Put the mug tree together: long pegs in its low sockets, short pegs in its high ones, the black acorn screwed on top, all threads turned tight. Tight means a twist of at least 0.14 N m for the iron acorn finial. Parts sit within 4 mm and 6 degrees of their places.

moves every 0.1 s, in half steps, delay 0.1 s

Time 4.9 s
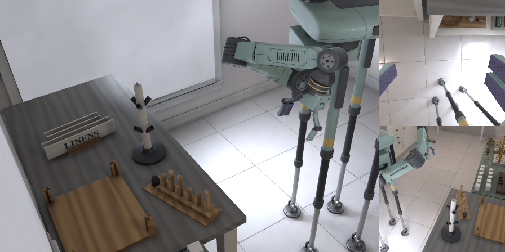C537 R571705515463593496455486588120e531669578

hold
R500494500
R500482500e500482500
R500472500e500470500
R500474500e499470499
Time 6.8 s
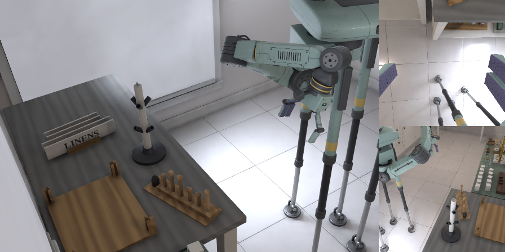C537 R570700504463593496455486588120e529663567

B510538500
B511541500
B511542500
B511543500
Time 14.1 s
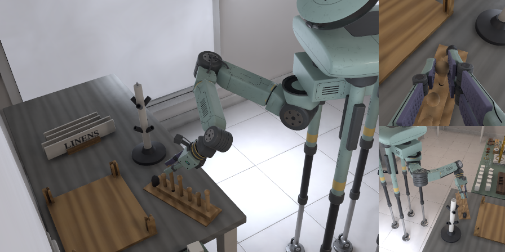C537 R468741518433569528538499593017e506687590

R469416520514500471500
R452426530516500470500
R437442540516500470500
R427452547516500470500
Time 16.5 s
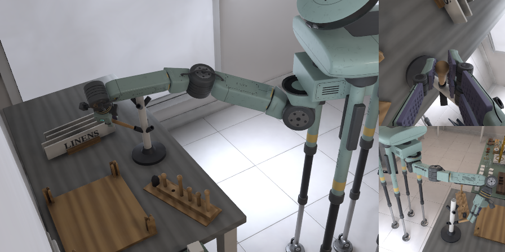C537 R413722565495581558514443581017e498686564

R505506503
R507508505
R508508503
R508506503
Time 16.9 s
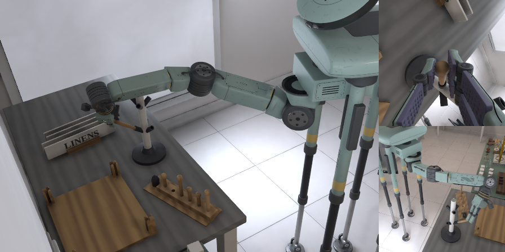C537 R414724566495581558514443581017e499686567

R507506502
R507506502
R507506505
R507506505
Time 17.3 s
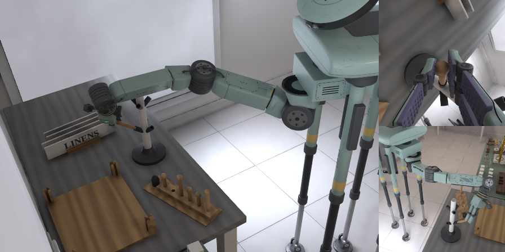C537 R416725566494581558514443581017e499686570

R505506503
R507506502
R508506503
R507506505
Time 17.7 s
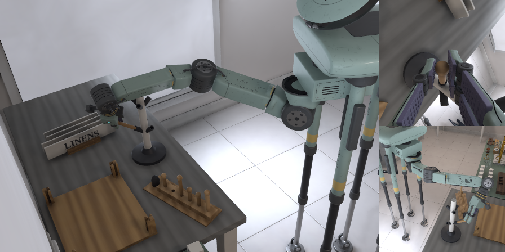C537 R417726567495581558514443581017e500686573

R505506503
hold
hold
hold
R501502501501500499510
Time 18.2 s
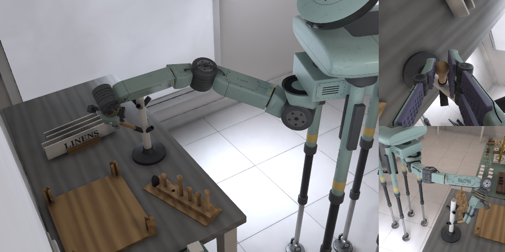C537 R418727567494581558514443581017e501686575

hold
hold
hold
hold
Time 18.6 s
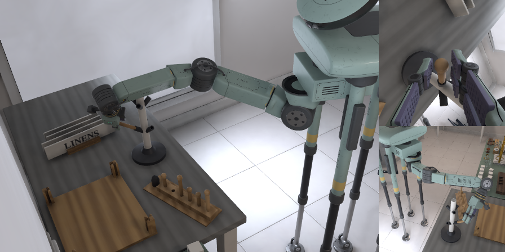C537 R418727568495581559514443581027e501686575

hold
R495488491
R486466478
R495452459496498504500
R519454440488494511500
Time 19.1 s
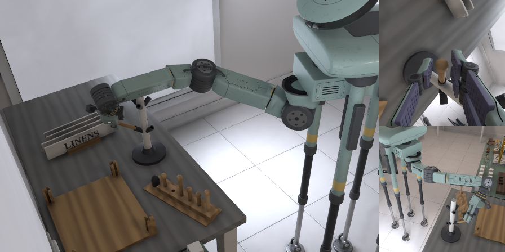C537 R417724566495581558514443581027e500685571

R548466433483490517500e525472558
R567484434482488519500
R580498436482488519500
R586506440482490516500
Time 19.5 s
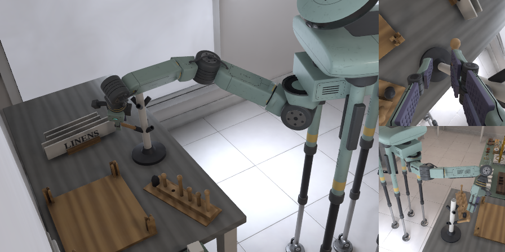C537 R425717552482585549514453587027e504680579

R587510441479490516500
R588512440479488516500
R585516442481488517500
R587520441481490517500
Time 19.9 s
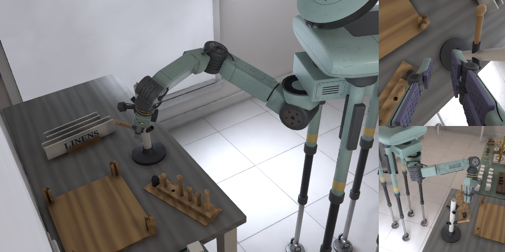C537 R443718539466587536512466593027e511679593

R587522444479490516500
R587524444481488515500e510522529
R584530444482488516500e503526521
R581534444481490517500
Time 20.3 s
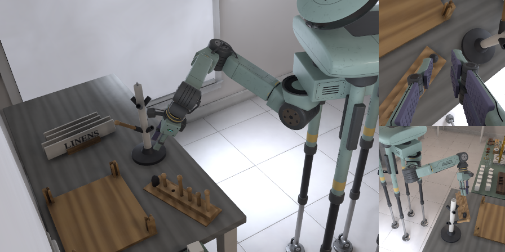C537 R462723527452585520507481598027e515681601

R578540446481490517500
R571544450482488516500
R549548459484490512500
R523550472488492508500
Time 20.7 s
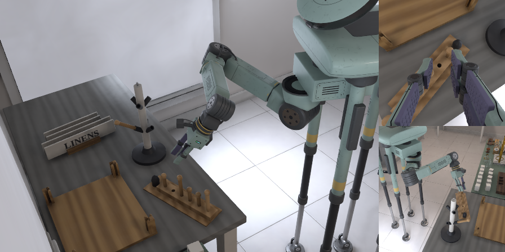C537 R478731515439579505501494600027e514685602

R505538488494496505500
hold
R500502500
hold
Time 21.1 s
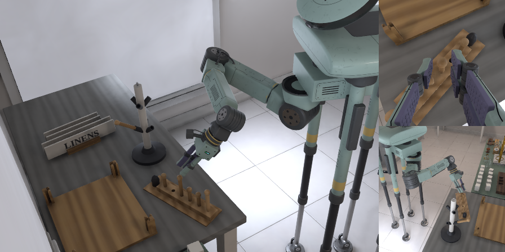C537 R481738511435576499497500600027e513689602

hold
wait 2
R499500501
hold
hold
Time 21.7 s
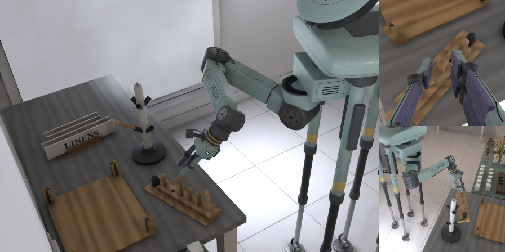C537 R481738511436577499497500600027e513689602

hold
R492520500
R483538499
R480544499
R483540499
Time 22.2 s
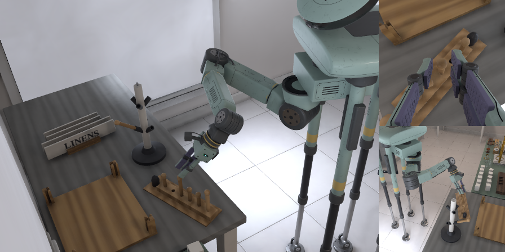C537 R479742511436577499497500600027e512691602

R487532501
R492524500
R496512498
R499504499
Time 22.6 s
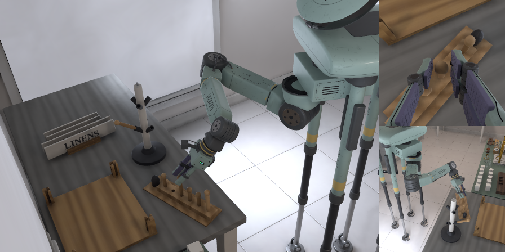C537 R476749511436577499497500600027e511695602

hold
hold
R500500500500498500487
hold
hold
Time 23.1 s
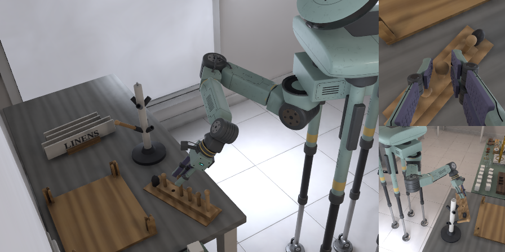C537 R476750511436577498497500600026e511695602

hold
R500494500
R500468500
R500438506497502500500
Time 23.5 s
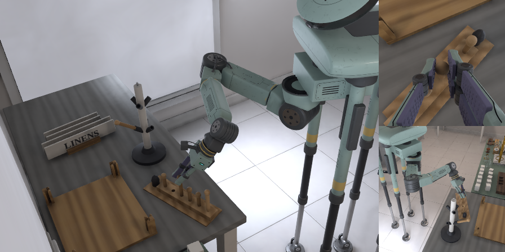C537 R476749511436577498496500600017e511695602

R498424531492502500500
R494424559484500501500
R493436582480500502500
R492450596477500502500
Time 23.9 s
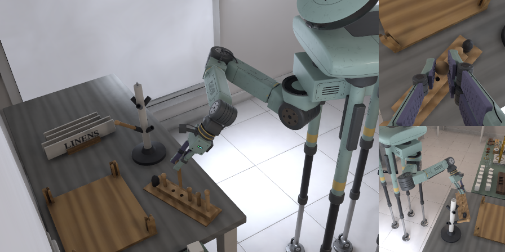C537 R475735518436576494497506600017e519693612

R487460603477500502500
R486464607477500502500
R483468604479500503500
R481470608476500503500
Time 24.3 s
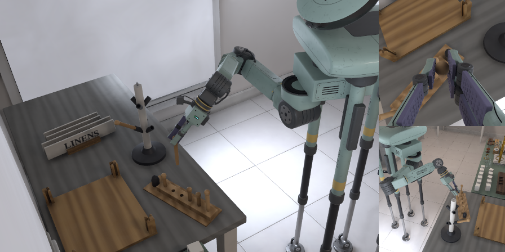C537 R473725539435574481497522597017e543706632

R478474608477500502500
R477476606477502502500
R476478605477502502500
R473480605477500502500
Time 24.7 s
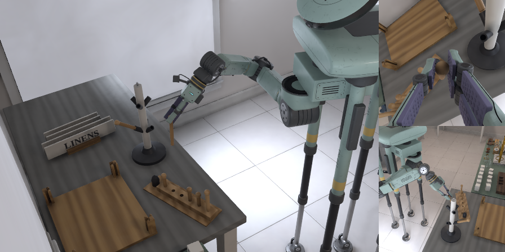C537 R469719562434568468496539592017e563722639

R468484609477500502500
R466488606476502503500
R462492604476502503500
R456494601477500502500
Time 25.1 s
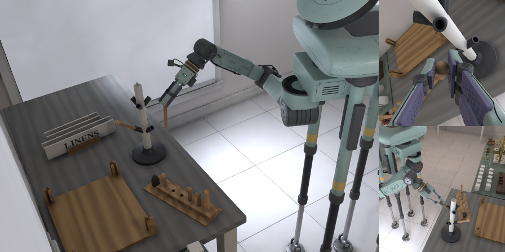C537 R463716585433561457496555583017e570733639

R448500598477500502500
R442508592477502502500
R439520573479502503500
R441530548481502503500
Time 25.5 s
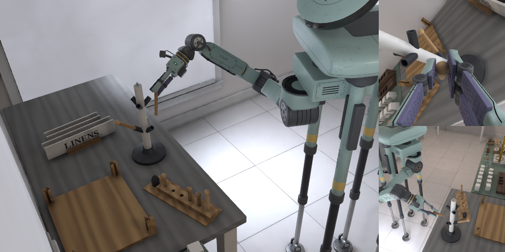C537 R452715606433551447495569572017e566738637

R458532513487502501500
R478528490492502500500
R492516485
hold
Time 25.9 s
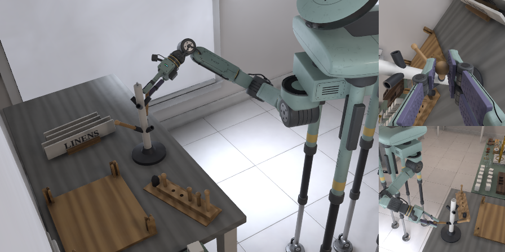C537 R443722611432544442494576564017e561742634

hold
hold
R499500499
hold
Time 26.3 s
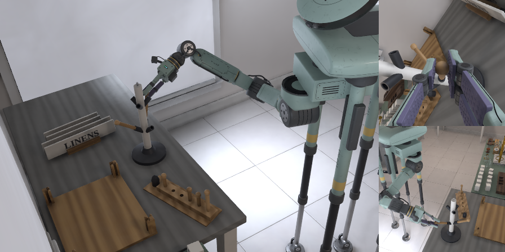C537 R443722610432544442495576564017e561743634

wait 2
R500500497
hold
R500500500
hold
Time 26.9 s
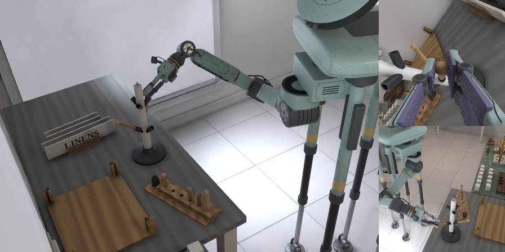C537 R443722610432544442495576564017e561743634

R499500499
R499504496
R499506493
R500508492
R499506490
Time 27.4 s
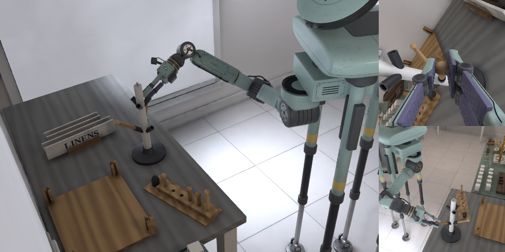C537 R443723609432544442495576564017e561744634

R498506491
R500508492
R500508492
R500508492
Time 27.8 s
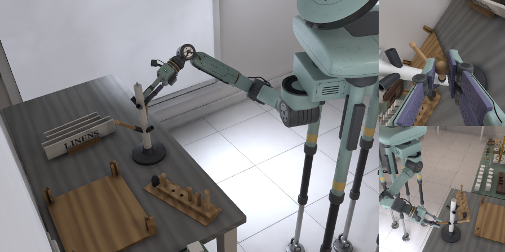C537 R443725607432544442495576564017e561745634

R498508491
R499508493
R500506492
R500506492
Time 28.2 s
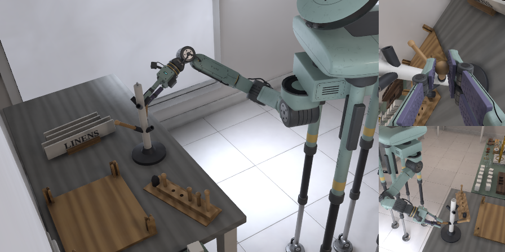C537 R442726605432544442495576564017e561746633

R499506490
R499506493
hold
hold
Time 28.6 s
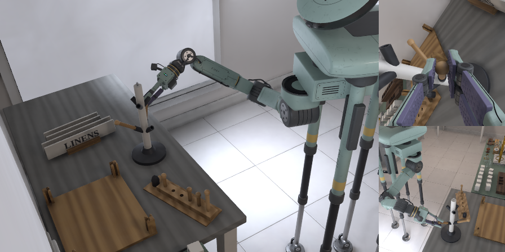C537 R442727604431544442495576564017e561747633

hold
R499502496501500499510
hold
R499502499
hold
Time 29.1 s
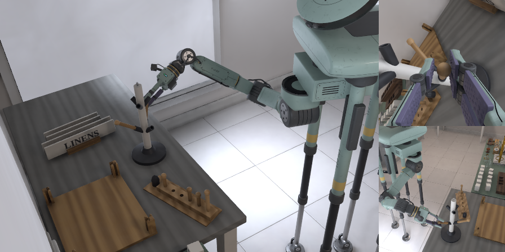C537 R442728603432544442495576565026e561747633

hold
R500500500
R507492510
R517476531
R535462530503494503500
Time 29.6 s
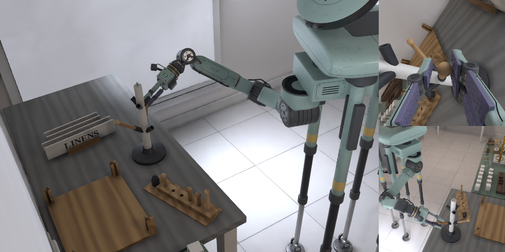C537 R443727604432545442495576565027e562747633

R556458503509482508500
R566466468516476509500
R561482440518474511500
R557494420518474511500
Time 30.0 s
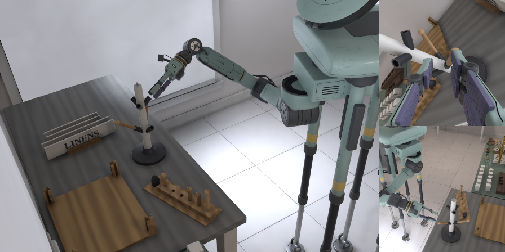C537 R453719605436546438485571569027e566744635

R553500412516474509500
R549502411516474509500
R548504409516472509500e493514493
R546506411515472511500
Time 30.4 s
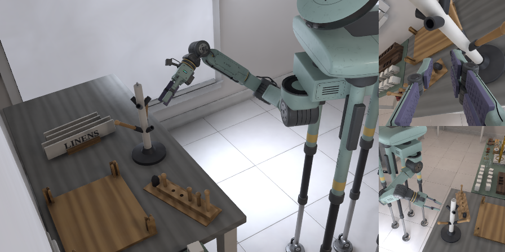C537 R465718588444549434467560573027e568746635

R545506409515472511500
R542508409516474509500
R542510409516474509500
R542510409518474511500
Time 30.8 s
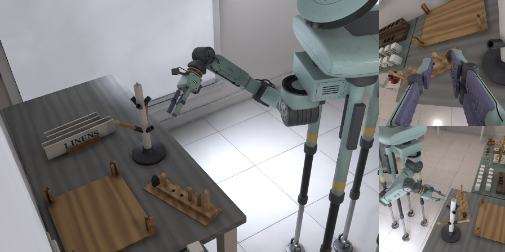C537 R474720568453554430448548571027e566748634

R539510409518474511500
R539512409515474511500
R538514407515474511500
R538514410516474509500
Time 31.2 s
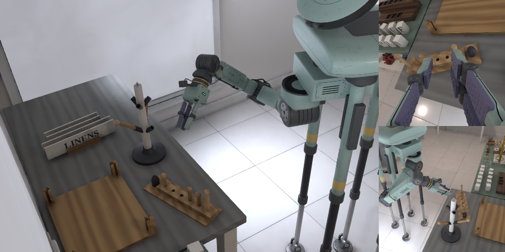C537 R483722548462560429432534565027e560746633

R538516407516474509500
R536518409516474509500
R535518410515474511500
R533520408516474512500
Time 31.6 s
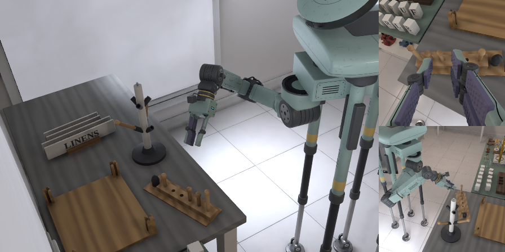C537 R491726528471566431419521554027e548740631

R532524407518474511500
R529528412516476509500
R525532416515476511500
R518534430512478511500
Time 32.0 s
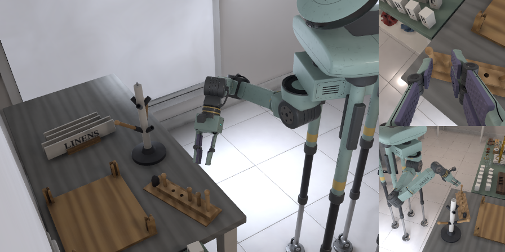C537 R497731509478573435408508540027e532731624

R508536449509484508500
R503528473505492503500
R501514489
hold
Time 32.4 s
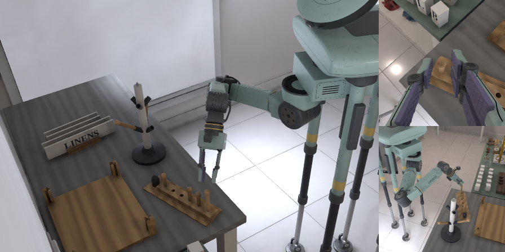C537 R500738497482577438404500528027e522728617

hold
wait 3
R501500501
hold
hold
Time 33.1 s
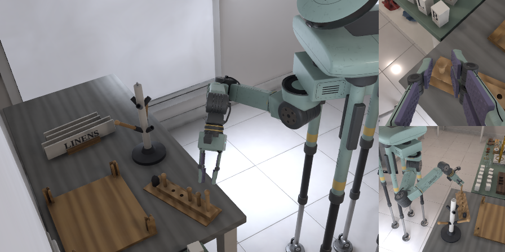C537 R500738497482577438404500528027e522728617

hold
R499518493
R497536484
R494544481
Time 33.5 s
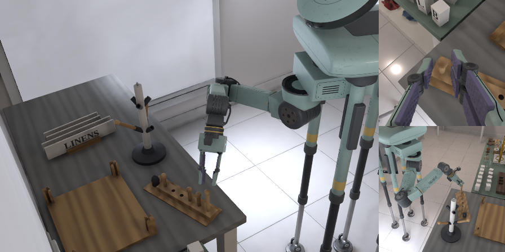C537 R500741496482577438404500528027e522729616

R495540483
R496534487
R498524491
R499512496
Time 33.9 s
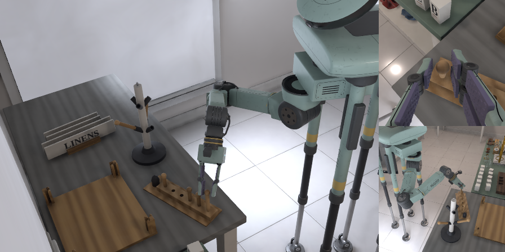C537 R499749493482577438404500528027e521733615

hold
hold
R500500500500498500487
hold
R500500500500500500500
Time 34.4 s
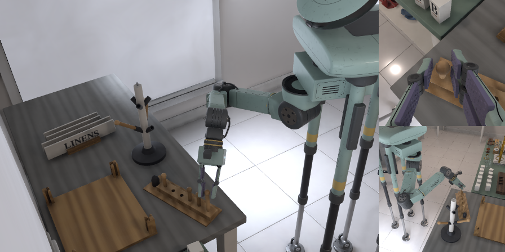C537 R499750492482577438404500528027e521734614

hold
hold
hold
R500494500
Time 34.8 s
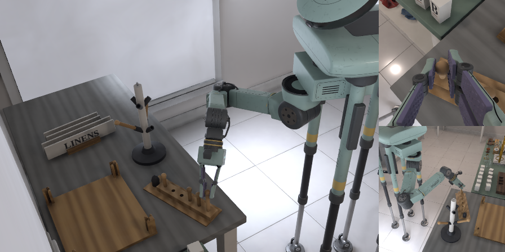C537 R499750492482577438404500528017e521734614

R500470500e490488495
R500442503
R510420518504500504500
R518412535507500510500
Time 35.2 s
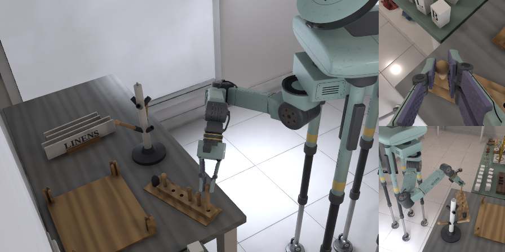C537 R499741493482577439404500528017e519731613

R514424560509500513500
R501438582511500515500
R483454595512500516500
R469464600513500521500
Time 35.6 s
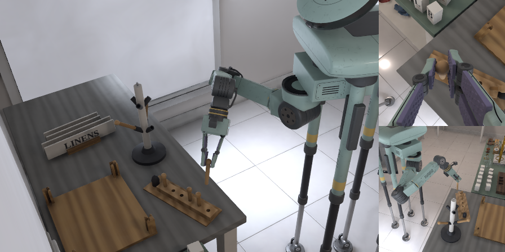C537 R501726507473578444405488528017e524719620

R459476595514500522500
R452482596517500525500
R448488592520500525500e548516530
R445492589520500525500e544516522
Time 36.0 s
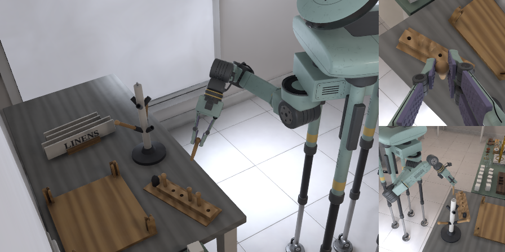C537 R492720528460579452408469525017e538720629

R443494586520500528500
R443496580518502529500
R443500578520502531500
R442502573521500530500
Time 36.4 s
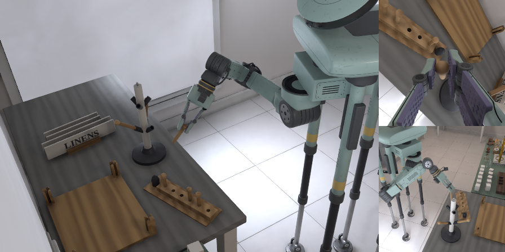C537 R480719546445575463417448519017e547724634

R447506564520500528500
R453508555518502527500
R462510542513502521500
R472512528508500515500
